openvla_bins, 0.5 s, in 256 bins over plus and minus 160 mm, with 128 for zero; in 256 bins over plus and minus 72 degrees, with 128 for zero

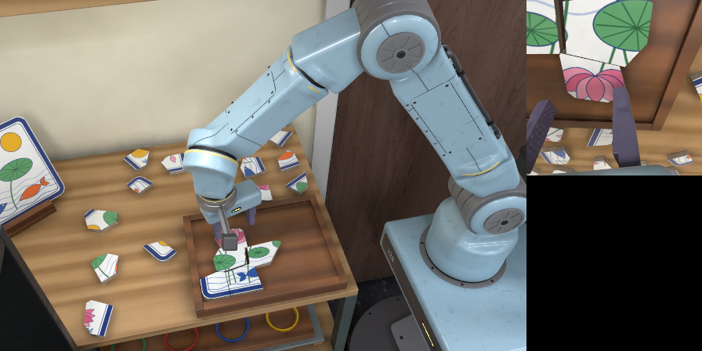R -79 102 928, 0 69 72, -88 35 -33, 57. Base. Camera 1648, -1 -69 -73

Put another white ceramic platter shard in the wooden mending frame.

157 75 182 129 145 146 201 128 128 128
